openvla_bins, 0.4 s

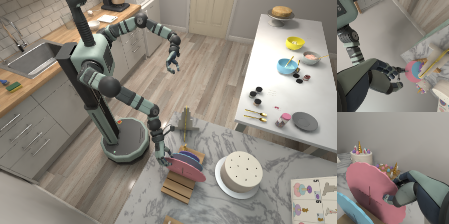R 12 244 850, 61 67 42, -34 70 -62, 22, tips 12 22 104, 17 56 106, 3 56 105, -10 57 102. L 46 -255 1046, 49 85 -20, 87 -48 10, 19, tips 13 -23 105, 18 -55 105, 4 -55 105, -11 -56 102. Base. Camera 1024, -3 -62 -79

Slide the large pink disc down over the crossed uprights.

135 136 134 128 128 128 68 128 128 128 128 128 128 128 128 128 128 128 128 128 128 128 128 128 128 63 128 128 128 128 128 128 128 128 128 128 128 128 128 128 128
